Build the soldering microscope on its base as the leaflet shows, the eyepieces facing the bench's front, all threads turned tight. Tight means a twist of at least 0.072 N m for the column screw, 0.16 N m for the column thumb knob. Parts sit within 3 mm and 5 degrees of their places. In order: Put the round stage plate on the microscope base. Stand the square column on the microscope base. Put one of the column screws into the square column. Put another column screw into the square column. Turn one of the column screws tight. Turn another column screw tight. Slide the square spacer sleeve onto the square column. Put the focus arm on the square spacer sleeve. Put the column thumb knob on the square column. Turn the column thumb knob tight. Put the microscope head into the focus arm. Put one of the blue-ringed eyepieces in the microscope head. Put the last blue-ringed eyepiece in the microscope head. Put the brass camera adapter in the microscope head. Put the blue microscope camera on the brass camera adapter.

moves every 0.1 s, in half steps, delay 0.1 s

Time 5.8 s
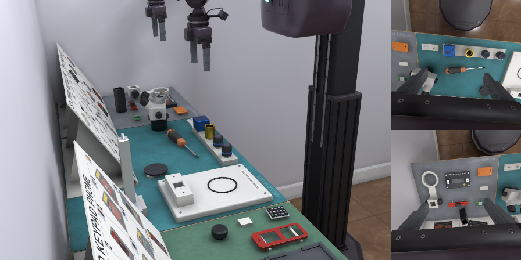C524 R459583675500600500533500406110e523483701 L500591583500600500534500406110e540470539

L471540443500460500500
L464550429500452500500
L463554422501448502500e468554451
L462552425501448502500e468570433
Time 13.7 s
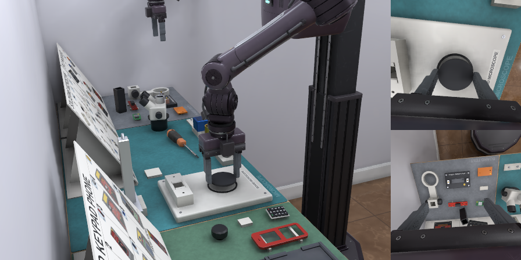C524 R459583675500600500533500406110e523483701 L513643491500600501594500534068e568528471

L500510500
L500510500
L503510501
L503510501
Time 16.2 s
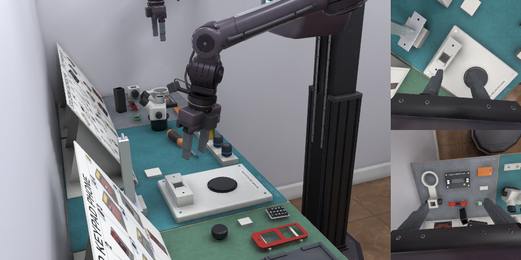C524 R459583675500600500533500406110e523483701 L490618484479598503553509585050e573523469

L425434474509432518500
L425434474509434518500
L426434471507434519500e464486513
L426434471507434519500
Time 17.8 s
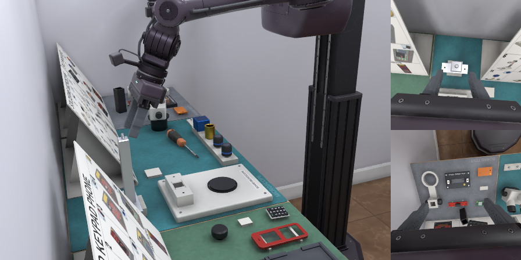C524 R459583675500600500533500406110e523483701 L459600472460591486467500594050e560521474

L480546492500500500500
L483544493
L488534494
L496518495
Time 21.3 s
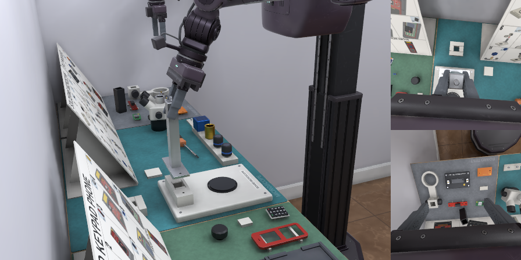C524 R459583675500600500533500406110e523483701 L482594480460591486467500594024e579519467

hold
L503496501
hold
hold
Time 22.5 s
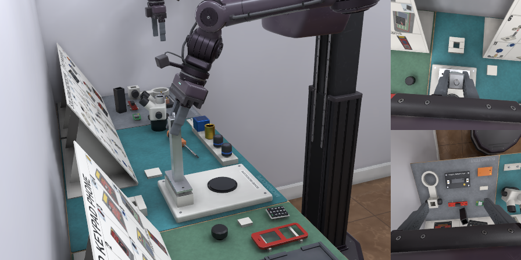C524 R459583675500600500533500406110e523483701 L482604481460591486467500594024e579523467

hold
hold
L504502500500500500514
hold
hold
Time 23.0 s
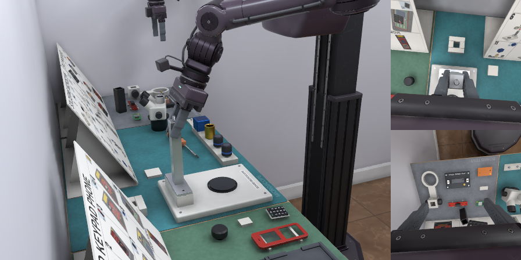C524 R459583675500600500533500406110e523483701 L482605481460590486466500594024e579523467

hold
hold
hold
hold
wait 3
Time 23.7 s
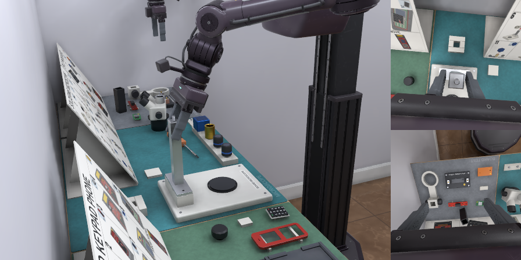C524 R459583675500600500533500406110e523483701 L483606481460591486466500594038e579524467

R505500502498500501500
R507500506
R510498506496500500500
R512498507496500500500
R512502507494500501500
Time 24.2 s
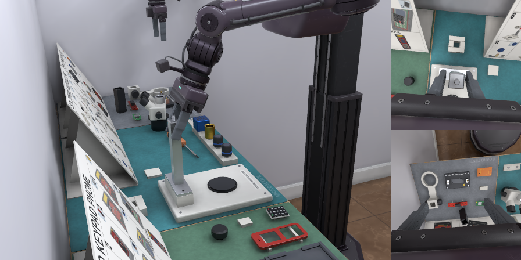C524 R460584676500600498533498406110e525484703 L483606481460591486466500594038e579524467

R514504507494500501500
R515504504492500502500
R518504500491498500500e514522520
R520508499489498501500e515526522
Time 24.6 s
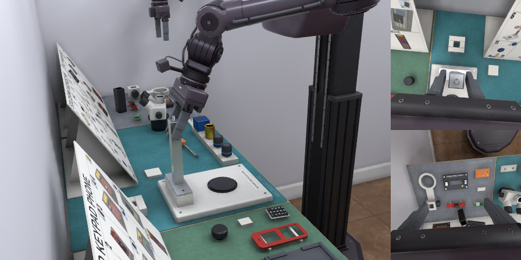C524 R462585678500600493533493406110e529486706 L483606481460591486466500594038e579524467

R520510495487498502500e517526521
R521512488487496502500e514530520
R523514483487492500500e512536521
R522514476485490501500e512540521
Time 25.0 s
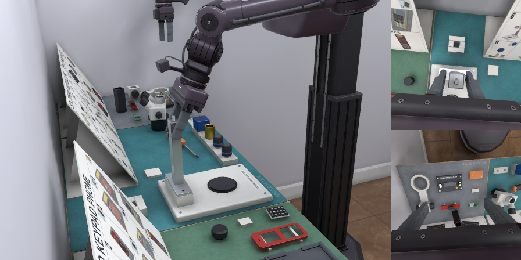C524 R466587676499599483536485408110e533492712 L483606481460591486467500594038e579523467

R520516468483490501500e509544520
R520516459483488501500e504548518
R521516450481484502500e501552515
R520516444481482502500e497554512
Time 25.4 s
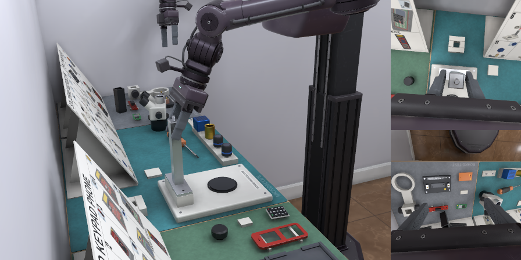C524 R470591669501596471543474414110e536501716 L483606481460591486467500594038e579523467

R519514438481480502500e491554509
R519510429481478502500e486552507
R519506424482476504500e478554500
R520504422483472506500e474552497
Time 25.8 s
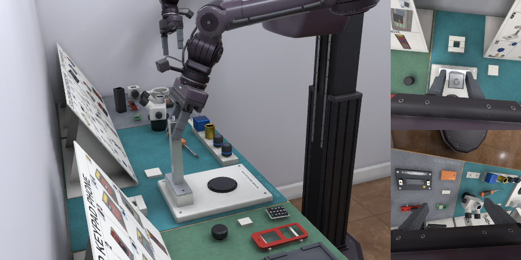C524 R473594655505590458556463426110e535511718 L483606481460591486467500594038e579524467

R521500419486470507500e468544493
R523498418486468509500e464540489
R523492418487466510500e460536486
R525490422489464510500e456532481
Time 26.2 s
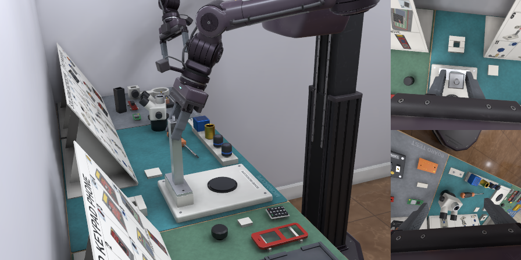C524 R478595637511585449573458446110e529521717 L483606481460591486466500594038e579524467

R527488427492464511500
R529486431493462514500
R529486440496462515500e452516474
R528484447498462514500e450486473
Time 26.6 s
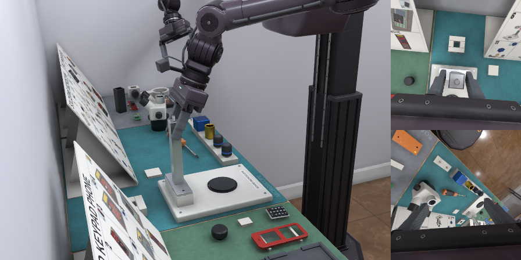C524 R483593621518583448589463472110e520527712 L483606481460591486466500594038e579523467

R527482454501460515500e450468469
R526484461504460518500e452466465
R522488472506464517500e458468467
R520490482508466516500e462468472
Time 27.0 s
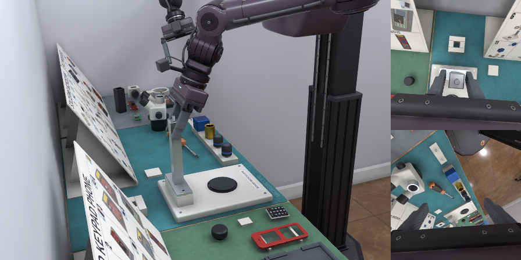C524 R489589610523586455597474500110e511522706 L483605481460591486466500594038e579523467

R515490490508468516500e469464468
R513492498510470517500e473460471
R509492505510472517500e479456470
R504494509512474516500e482454471
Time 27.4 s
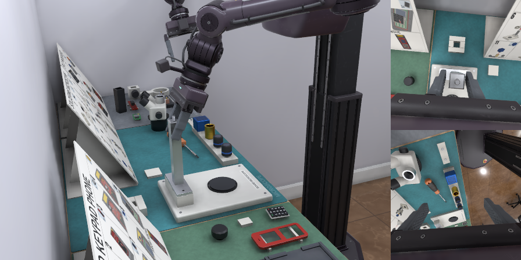C524 R492588608521592468596487526110e504512699 L483606481460591486466500594038e579523467

R500494513514476515500e484454472
R498492519514478515500e490456474
R495492522513480514500e495458480
R493492523513484514500e497458479
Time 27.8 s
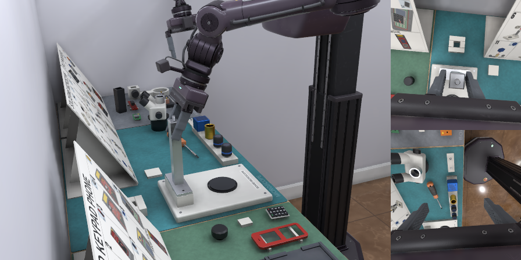C524 R492586610515597479591494540110e502505695 L483606480460591486466500594038e579524467

R492492526512486512500e501458479
R492492526512488512500e502462481
R491490524511490510500e503468483
R491490522511490508500e504470485
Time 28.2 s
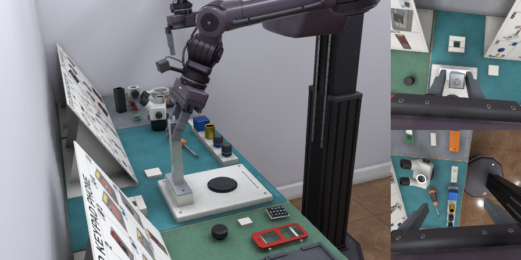C524 R490585616508599490587498550110e503496692 L483606480460591486466500594038e579523467

R492492520509492509500e503474483
R495492518508494507500e503478488
R496494515506496504500e502482490
R496496511504498503500e500488491
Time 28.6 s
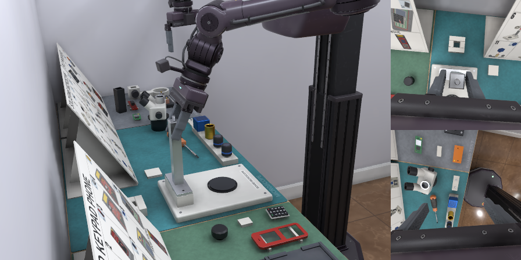C524 R487583620502600498583500555110e504490690 L483606480460591486466500594038e579523467

R497496508504498503500
hold
hold
hold
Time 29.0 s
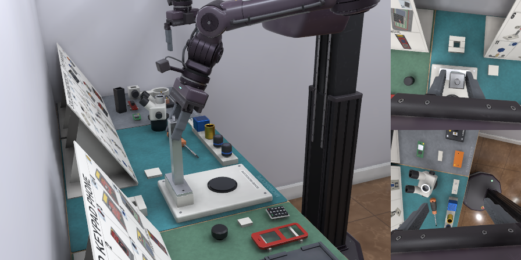C524 R486583621500600500582500557110e505488689 L483606480460591486466500594038e579523467

hold
R504498503
R504498505
hold
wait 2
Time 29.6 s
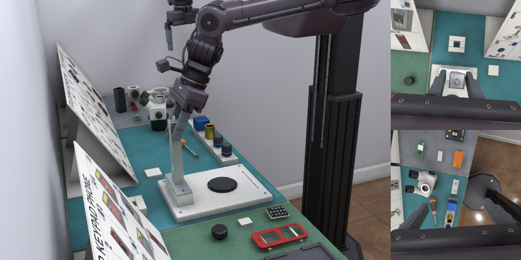C524 R487582622500600500582500557110e505488690 L483606481460591486466500594038e579523467

R503528501494500496460 L512474506
R504560498485500492460e487560524 L525448510
R504586500481500487460e485590534 L532432516501500497500
R504600503478500486500e492600535 L537426522503500492500
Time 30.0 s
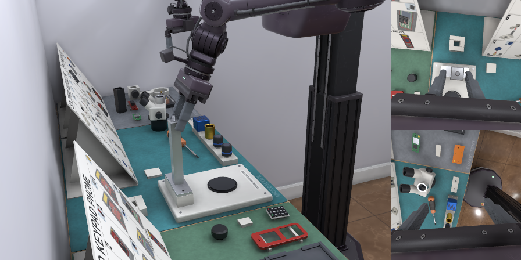C524 R487594621507599491582500557107e503500694 L487596482461591486467500594038e583521467

R504606503475500485460e501598530 L543434535508500479500
R503606501475502485460e506582526 L549446543511500468500e462462509
R502606499475502485460e501566511 L548454546512500465500e456448514
R502606499475500485461e496558502 L547458547511500464500e454432520
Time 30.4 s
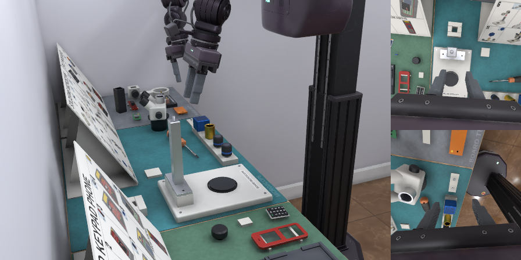C524 R488615621517596476583499556056e503515699 L496585489476597492467499594038e581516467

R504604498475500485500e490556489 L544464541512500465500e459422526
R505600496478500486500e483550479 L538468533510500471500e469426528
R508578489485500492500e478538473 L524480517506500484500e478456519
R510552484492500497500 L511492504502498495500
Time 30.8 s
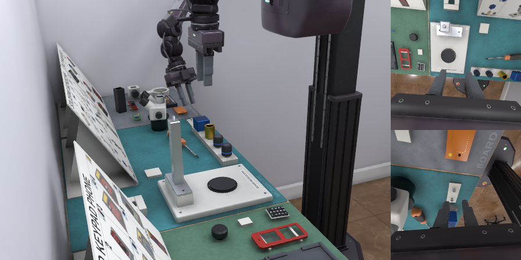C524 R488638621528588461582499557024e501527697 L504578498498600500467500594038e574501472

R507526488
L504500498
R504498498
hold
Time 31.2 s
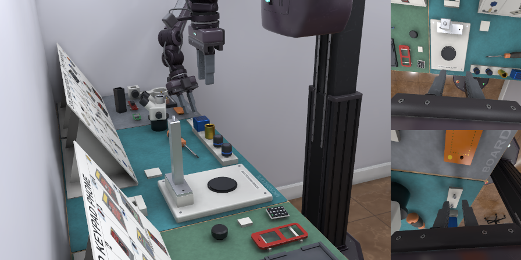C524 R489643619528587459582500557024e499531694 L504578497499600500466499594038e574499472

hold
hold
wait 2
R500498500
R499498498
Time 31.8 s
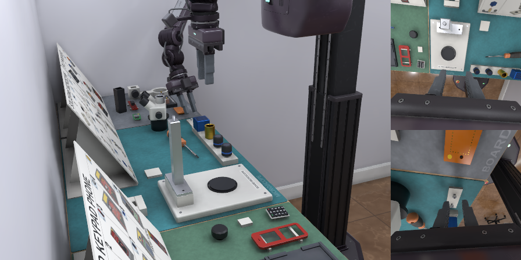C524 R489643619528587459583500557024e499531694 L504577498499600500466499594038e573499472

hold
hold
hold
R506510495
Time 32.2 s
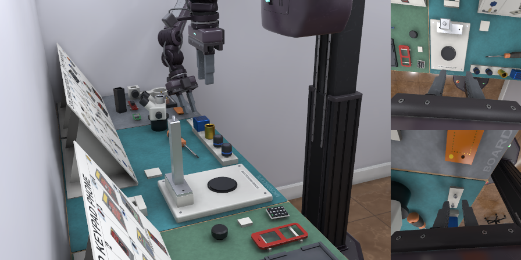C524 R489643618528587459583500556024e499531694 L504577498499600500466499594038e573499472

R511520490
R510524489
R508522489
R506512493
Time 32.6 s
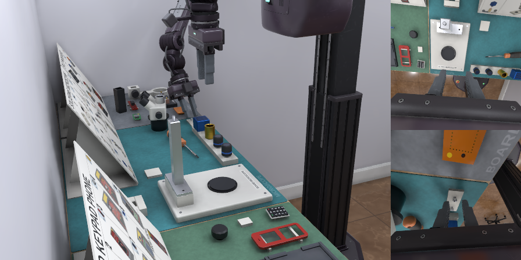C524 R490648616528587459582500557024e498533692 L504577498499600500466499594038e573499472

hold
hold
R501498502498500501476
hold
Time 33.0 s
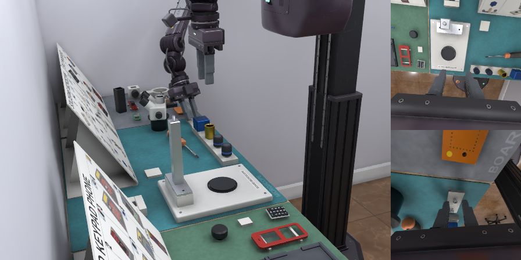C524 R491649616528587458582500557024e497534691 L504577498499600500466499594038e573499472

hold
hold
hold
hold
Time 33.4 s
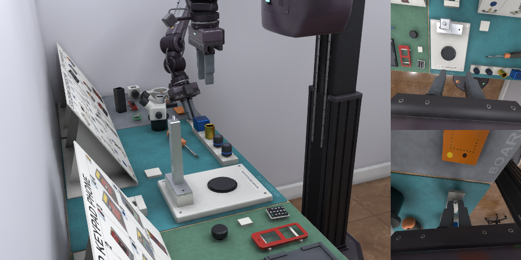C524 R491649616528586458582501557008e498534691 L504577498499600500466499594038e573499472

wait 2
R503472501 L500504529503488501486e488490508
R504444500500496500500 L500508560505472502500e483476515
R512420503502484499500 L499510582509462505500e479478517
R521406508502470499500 L498512598512454506500e473494513
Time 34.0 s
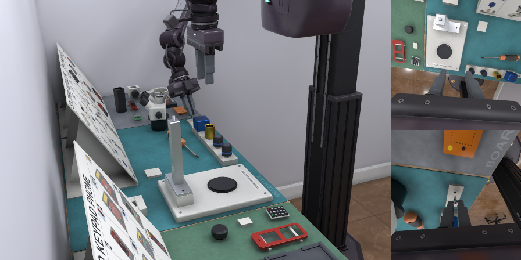C524 R491641616529587459581501559008e499529695 L504579506498600503453497588036e571495475

R527398509500458500500 L496514604512450506500e467508509
R530394508499450498500 L494514605512450506500e459512513
R531392510501448497500e489450485 L494514605513450505500e455510517
R531392510501448497500e486448480 L496514604513448505500e452510521
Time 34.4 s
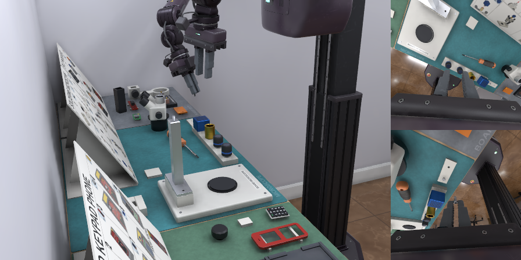C524 R496621617539587468562501579008e500522696 L502582527492599508427489568024e565496477

R531392510502448499500 L496514604512448506500e446510526
R532392511502446499500 L496514604512450506500e440512533
R530392512501446497500e488436466 L496516604513450505500e437512539
R528396511501450497500e495418461 L495518602513448505500e434514547
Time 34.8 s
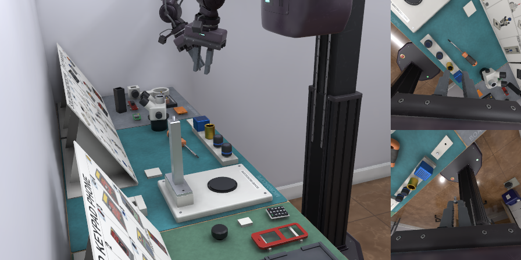C524 R502597620548587486527501596008e499510693 L501585550484598512408481534024e553498483

R524412509502458499500e501414460 L495526597513448505500e432532552
R519432507502468499500e507424463 L496536595516446506500
R511462504501482497500e505454478 L497548588520446504500
L497558581521446501500
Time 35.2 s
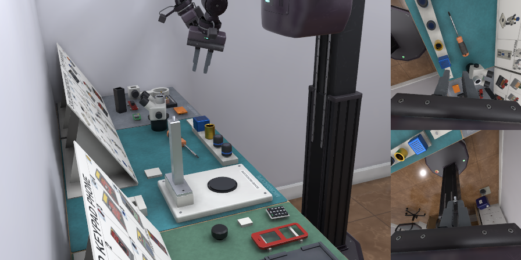C524 R506578622550587502495500600008e500493687 L499592572475596515403476493024e538504495

L497570572521448501500
L496580562521450503500
R504498498 L497586555523450502500
L498586547525452501500
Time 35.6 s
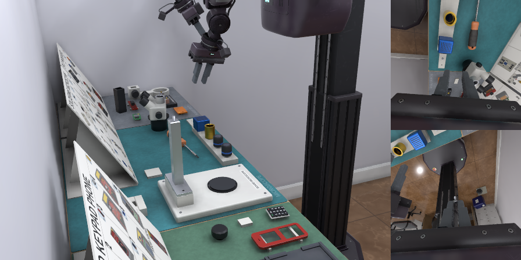C524 R506577623551586504493500600008e500491686 L498607589468593518415480452024e527518507

L499588545522454500500e492582530
L498590543522454500500e498580534
L496590544523454502500e506582535
L495586540521458501500e512578534
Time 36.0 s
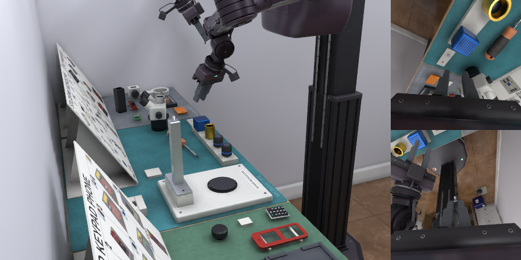C524 R507576622551586504493500600008e500491686 L497627601460589521438491422024e525537515

L491568527513474500500e509554529
L488548512505490502500
L490524502501496502500
R503498496
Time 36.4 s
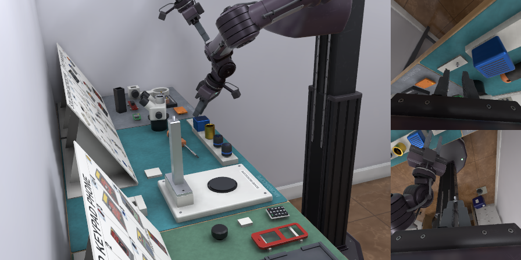C524 R507576623551586504493500600008e500492686 L494642608455587522456500410024e527550522

L500500496
hold
hold
L502498499
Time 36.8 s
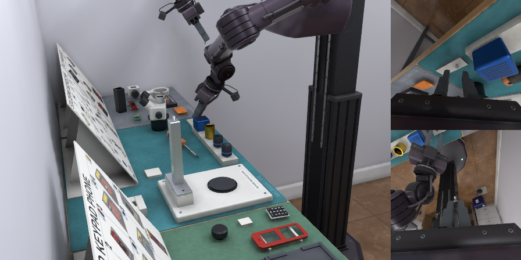C524 R507576622551586504493500600008e500492685 L494643608455587521457500410024e527550522

hold
hold
hold
R505498497
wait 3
L496510502
